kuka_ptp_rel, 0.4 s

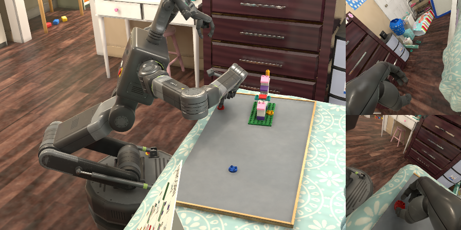R joints 128 67 -101 122 125 -61 -29, 419 -170 40, -25 5 -97, 18 98 0, 11, tips 15 28 125, 15 65 125, 6 44 75, -10 40 66, -22 39 59. L joints 133 72 -59 140 91 -110 78, 415 278 194, 5 1 -100, -96 -26 -6, 28, tips 15 -25 124, 24 -69 125, 6 -69 125, -10 -40 66, -21 -39 59. Torso joints 49. Base. Camera 135 -1948 1000, 3 87 -49, 100 -7 -5

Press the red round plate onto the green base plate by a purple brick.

R: PTP_REL {A1 -0.93, A2 -0.11, A3 -0.24, A4 -0.12, A5 -0.65, A6 0.66, A7 -0.42}
R: GRIP(9.9)
R: SET_thumb({thumb_x -0.4, thumb_y 2.0, thumb_z -0.5})
R: SET_index({index_x 0.2, index_y -1.1, index_z 0.0})
L: GRIP(28.0)
